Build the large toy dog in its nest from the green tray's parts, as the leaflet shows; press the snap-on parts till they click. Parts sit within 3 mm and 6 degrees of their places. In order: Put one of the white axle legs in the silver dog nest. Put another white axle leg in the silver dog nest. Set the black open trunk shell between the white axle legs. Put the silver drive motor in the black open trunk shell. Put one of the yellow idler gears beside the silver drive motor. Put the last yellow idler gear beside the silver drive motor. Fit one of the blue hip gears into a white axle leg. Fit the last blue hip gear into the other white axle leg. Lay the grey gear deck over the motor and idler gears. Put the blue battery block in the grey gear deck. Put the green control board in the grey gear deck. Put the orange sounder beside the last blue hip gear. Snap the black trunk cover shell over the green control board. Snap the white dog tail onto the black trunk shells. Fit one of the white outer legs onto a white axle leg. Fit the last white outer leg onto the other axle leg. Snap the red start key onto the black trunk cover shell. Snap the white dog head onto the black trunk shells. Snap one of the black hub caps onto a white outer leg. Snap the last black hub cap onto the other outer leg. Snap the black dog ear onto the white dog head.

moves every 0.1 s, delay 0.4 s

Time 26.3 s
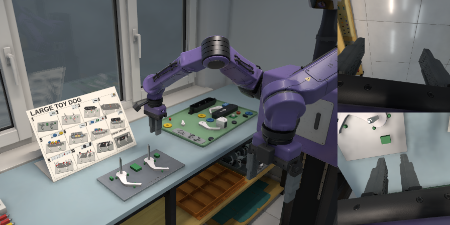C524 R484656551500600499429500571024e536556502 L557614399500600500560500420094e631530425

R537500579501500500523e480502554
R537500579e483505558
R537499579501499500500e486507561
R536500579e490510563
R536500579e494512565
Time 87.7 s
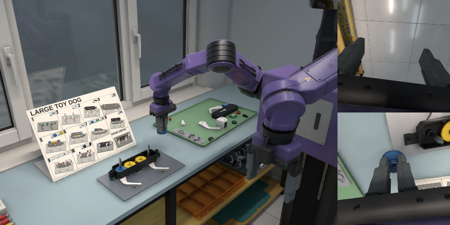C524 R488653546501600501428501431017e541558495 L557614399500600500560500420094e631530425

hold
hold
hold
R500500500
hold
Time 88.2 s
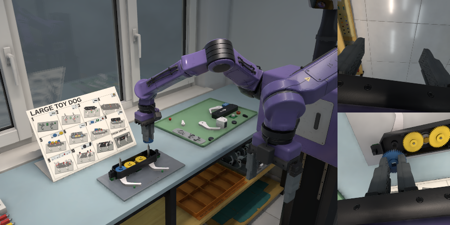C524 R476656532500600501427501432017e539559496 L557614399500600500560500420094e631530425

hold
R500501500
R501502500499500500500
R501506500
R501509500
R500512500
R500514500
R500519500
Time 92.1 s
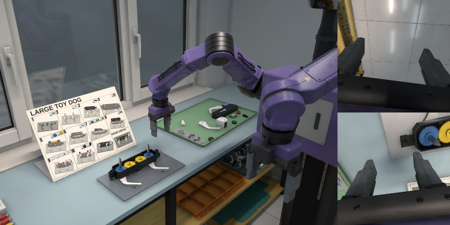C524 R491656550499600499427499431064e540554500 L557614399500600500560500420094e631530425

R552524562e471503554
R542533551e470510555
R531537537e474515549
R517531521
R508520510
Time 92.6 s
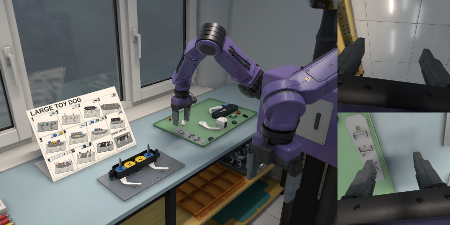C524 R514658578499600499428499431064e534549515 L557614399500600501560500420094e631530425

R502510504
R501503501
hold
R500500500
hold
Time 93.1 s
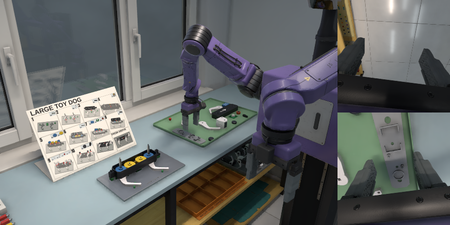C524 R524670590500600500428500431064e524553534 L557614399500600500560500420094e631531425

hold
R501502499500500500477
R501505499
R502513497
R503520496
R503526496
R502526497
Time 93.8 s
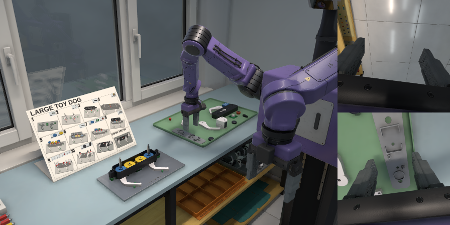C524 R525671590500600500428500431045e524553534 L557614399500600500560500420094e631531425

R500520498e492511512
R500513499e494508506
R500506500
hold
hold
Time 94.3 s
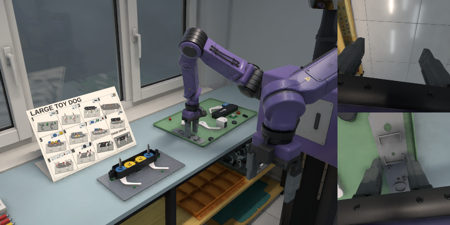C524 R526680589500600500428500431041e521556540 L557614399500600500560500420094e631531425

R500500500500500500460
hold
hold
hold
hold
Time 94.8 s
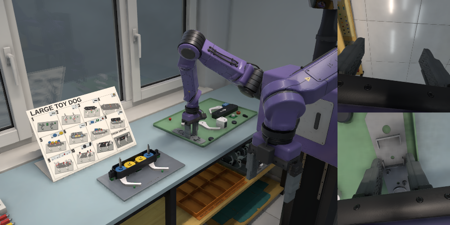C524 R525683589500600500428500431039e520559541 L557614399500600500560500420094e631530425

hold
R501495500
R500488500
R498473498500501500500
R494460493500504500500
R484450482500511500500e524477451
R473447469500518500500e530480439
R460448455500527500500e535487432
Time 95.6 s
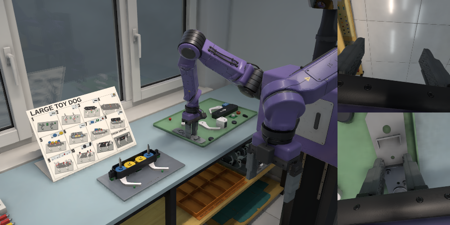C524 R525681589500600500428500431034e520558540 L557614399500600500560500420094e631530425

R452453446500533500500e537493435
R447466440499537500500e532502444
R445480438499538500500e523509456
R444492437499538500500e514514466
R443498436499538500500e508516473
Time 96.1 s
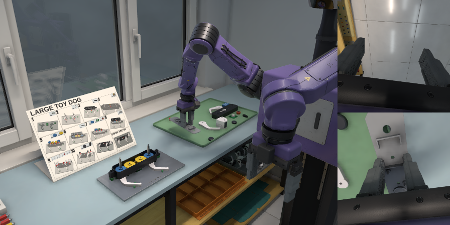C524 R517662580499600501417500445034e531549520 L557614399500600500560500420094e631530425

R443500436499538500500e503518478
R443501435499539500500e499520482
R443501436499539501500e495521486
R443501436499539501500e491522490
R445501439500537501500e488522494
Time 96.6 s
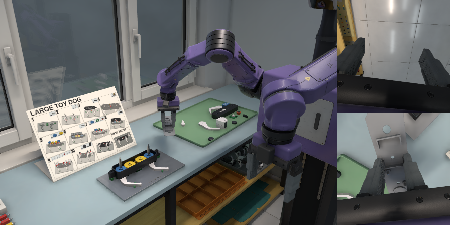C524 R494652555500600501400500497034e540553501 L557614399500600500560500420094e631530425

R450502443500534501500e485522498
R460505455499527501500e486520500
R472508468499519501500
R484511482499511501500
R493511491
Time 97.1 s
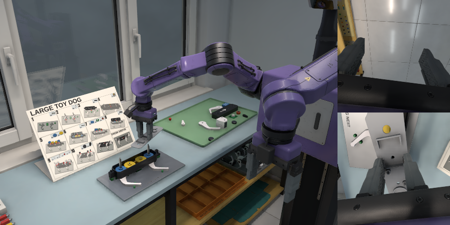C524 R470652529500600501414500550034e538562495 L557614399500600500560500420094e631530425

R497508497
hold
hold
hold
R500501499
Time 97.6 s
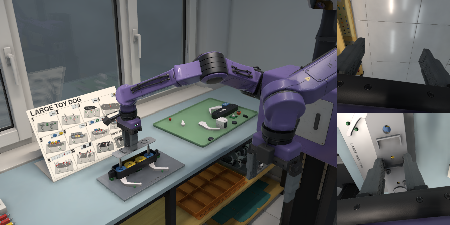C524 R459656516500600500430500572034e533568495 L557614399500600500560500420094e631531425

R501502499
R501506499
R501509500
R500512500
R500514500
R500519500
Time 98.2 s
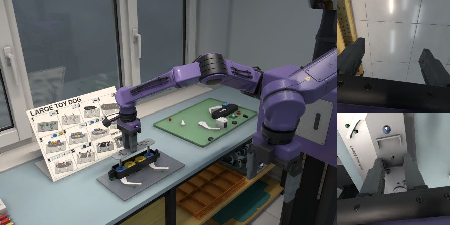C524 R458657515500600500431500572034e533569495 L557614399500600500560500420094e631531425

R500523500
R500524500
R500522500e494514499
R500517500e496512498
R500512500
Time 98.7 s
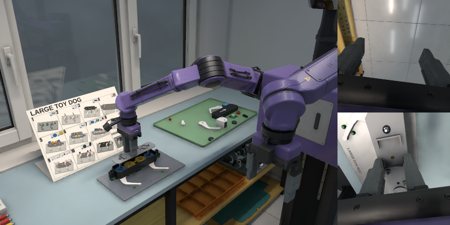C524 R459662515500600500431500572034e532572495 L557614399500600500560500420094e631531425

R500506500
hold
hold
hold
R500501500
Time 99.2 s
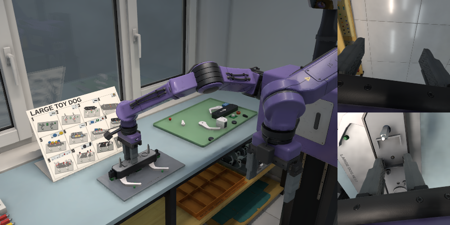C524 R458671515500600500431500572034e530577494 L557614399500600500560500420094e631530425

R500500500500500500516
hold
hold
hold
R501498500
R501494500
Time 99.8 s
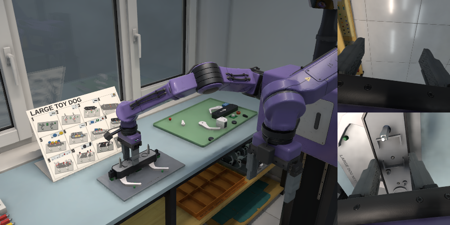C524 R458671515500600500431500572050e530577494 L557614399500600500560500420094e631530425

R502487502
R506473509
R513461519
R525461535e516469501
R537470550e515471503
R545484562500499499500e511476506
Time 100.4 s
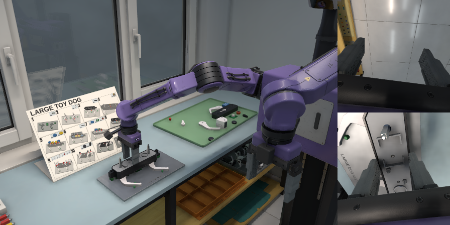C524 R459669515500600500430500572050e530576494 L557614399500600500560500420094e631530425

R549493568e505479510
R551499571500499499500e500483514
R552500572e495485518
R553500572e491487523
R553500572501499499510e487489527
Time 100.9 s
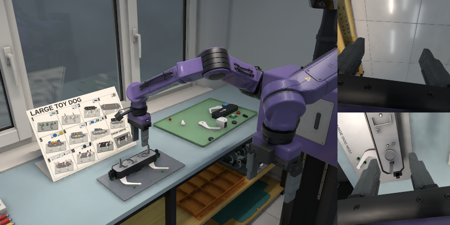C524 R469656531499600500430499572050e536564495 L557614399500600500560500420094e631530425

R552500572e484491532
R552501572e481493537
R552501572500499500500e479495543
R553500572e478498549
R553500572e479500554
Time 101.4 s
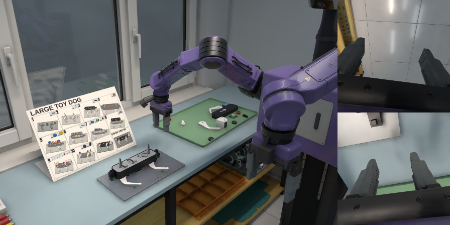C524 R491656561499600500430500571060e534557503 L557614399500600501560500420094e631530425

R552500573501499499500e481503559
R552500573e484505563
R552500573e488508566
R553500573501499500500e493511568
R553500573e498514570
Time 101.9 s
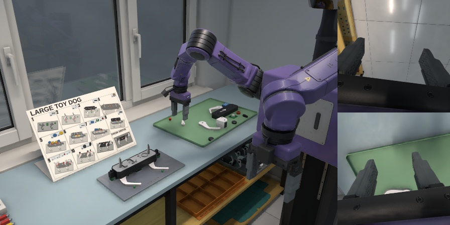C524 R513656591499600499429500570060e526554522 L557614399500600500560500420094e631530425

R553500573e504517570
R553500573501499499500e509520570
R553500573e514524569
R553500573e519528567
R553500573502499500500e524533565
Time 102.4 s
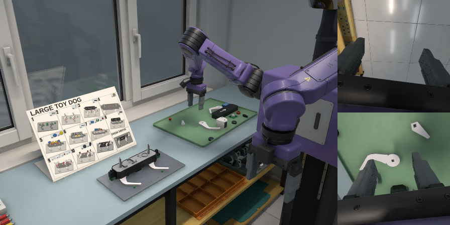C524 R534656621499600499428500569060e522557551 L557614399500600501560500420094e631530425

R553501573e528540562
R553503573e530555559
R552507573501499499500e535576556
R549519570501498499500e547592552
R546532565e564588547
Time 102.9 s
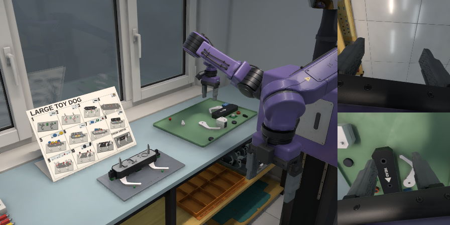C524 R556656651499600499427500568060e528567580 L557614399500600501560500420094e631530425

R538542551e569564536
R532540539e565537525
R523529524
R510518512502500501500
hold
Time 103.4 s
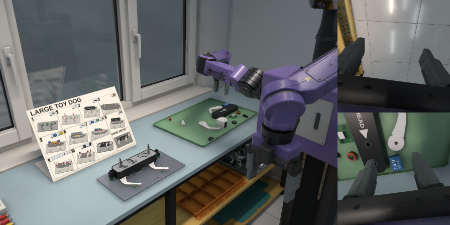C524 R577661681500600499426501567060e545598604 L557614399500600501560500420094e631531425

R500504502
hold
hold
hold
hold
